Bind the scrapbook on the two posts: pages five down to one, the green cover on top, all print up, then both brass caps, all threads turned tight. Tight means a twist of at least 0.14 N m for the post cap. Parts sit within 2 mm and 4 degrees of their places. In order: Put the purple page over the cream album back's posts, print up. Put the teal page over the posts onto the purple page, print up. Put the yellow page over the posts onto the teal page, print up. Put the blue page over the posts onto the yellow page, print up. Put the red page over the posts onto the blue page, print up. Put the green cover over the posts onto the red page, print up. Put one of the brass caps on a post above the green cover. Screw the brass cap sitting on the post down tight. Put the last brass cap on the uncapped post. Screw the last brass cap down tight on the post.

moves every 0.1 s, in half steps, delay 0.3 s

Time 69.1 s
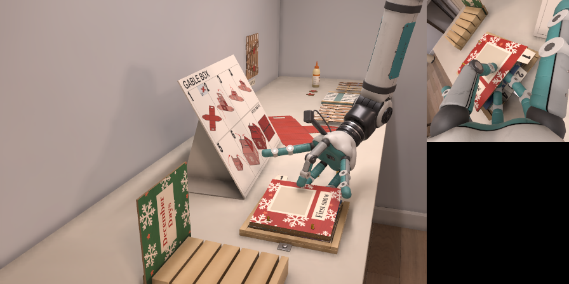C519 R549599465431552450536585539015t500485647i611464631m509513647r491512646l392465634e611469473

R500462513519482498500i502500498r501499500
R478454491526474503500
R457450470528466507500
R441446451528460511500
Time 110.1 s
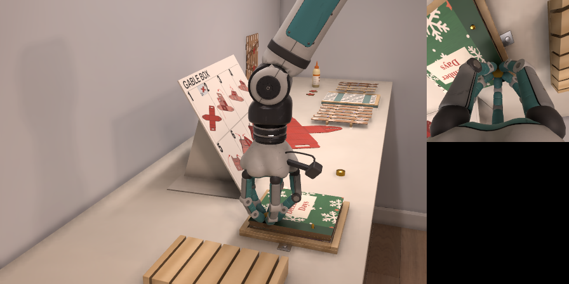C519 R526601438500600500404500529017t500483646i516495646m509513646r491513645l485495646e584455425

R502498499500606500500
R502498499501608502500
R502498499501608502500
R500498500500608500500
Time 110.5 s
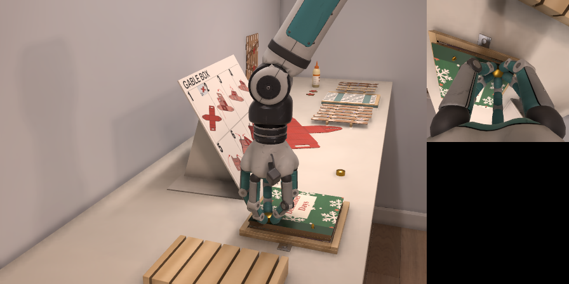C519 R526601438500600500454500589017t500483646i516495646m509513646r491513646l485495646e584455425

R500498500500608500500
R500498500501608502500
R500498500501606502500
R501498502500606500500
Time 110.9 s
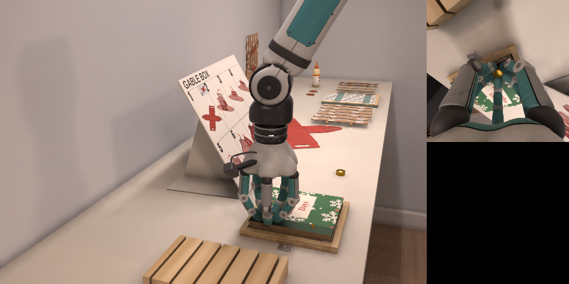C519 R526601438500600500522500598017t500483646i516496646m509514646r491513646l485495646e584455425

R501500502500608500500
R501500502500600500500t500508496i489503494m493490494r506492495l511502494
R503498501500560500500t500503498i496501498m497496498r502497498l504501498
R503498501500512500500t500499500i501500500m500501500r499500500l499500500
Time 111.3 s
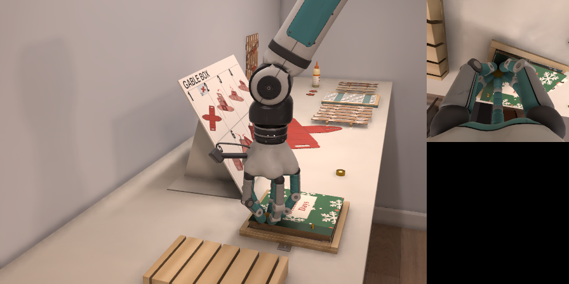C519 R526601438500600500585500553017t500484646i517496646m509514646r491513646l485495646e584455425

R503498501500456500500
R503498501500414500500t500499500i501500500m501501500r500500499
R503500501500396500500r500501500l500500499
R503498501498394501500t500497500i503499500m503501500r499503500l497500500
